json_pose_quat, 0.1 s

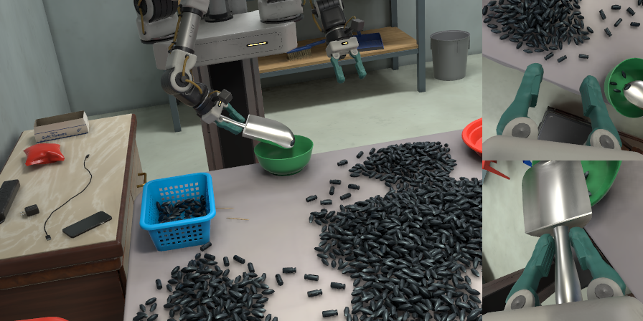R 432 -16 123, -8 67 -73, 81 -39 -44, 15. L 414 287 199, 60 10 -79, 16 -99 0, 41. Camera 1940 -100 717, -91 5 -42, 11 99 -13
{"right": {"position": [0.432, -0.016, 0.123], "rotation": [0.339, -0.822, -0.437, -0.134], "gripper": 0.015}, "left": {"position": [0.414, 0.287, 0.199], "rotation": [0.024, -0.944, -0.079, -0.321], "gripper": 0.041}}

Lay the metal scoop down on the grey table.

{"right": {"position": [0.429, -0.017, 0.123], "rotation": [0.367, -0.829, -0.409, -0.105], "gripper": 0.000}, "left": {"position": [0.412, 0.291, 0.198], "rotation": [0.028, -0.942, -0.082, -0.325], "gripper": 0.044}}
